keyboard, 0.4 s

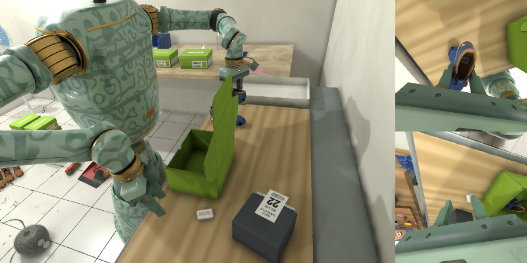R -141 470 386, 34 94 4, -11 0 99, 44. L 105 433 863, 1 100 0, -83 1 -56, 36. Base. Camera 597, -6 57 82, 100 10 0

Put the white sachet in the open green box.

R> d66 f25 w28 L> a80 r4 s65 e28 x9
